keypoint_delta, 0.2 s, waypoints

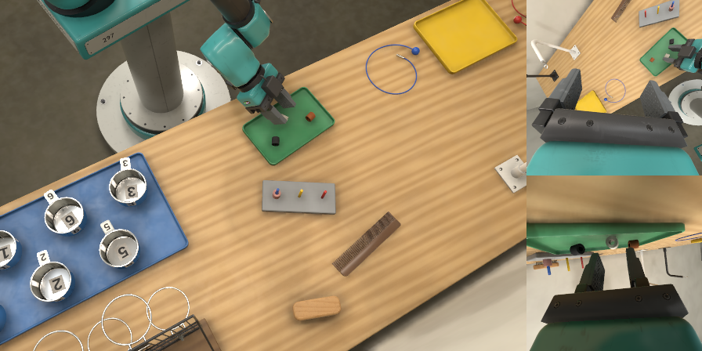R 106 953 519, 68 65 -34, 45 0 89, 37. L 238 629 611, 24 76 -61, -86 46 24, 94. Camera 998, 6 93 36, 100 -7 0

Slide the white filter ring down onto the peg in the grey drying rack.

R507513499501500502498500493
